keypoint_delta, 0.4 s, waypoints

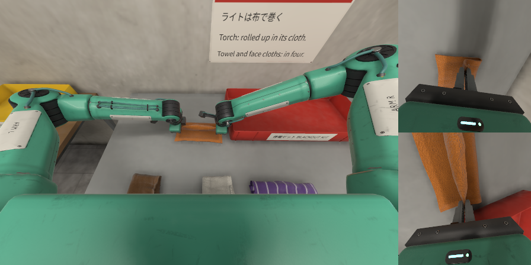R 104 568 423, 2 94 34, 5 -34 94, 4. L -106 569 433, 2 94 35, 4 -35 94, 4. Base. Head 0 55. Camera 627, 0 82 57, 100 0 0

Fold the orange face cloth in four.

R498529464501497513501490520 L498529464499492513500492523 B500500500 E503499
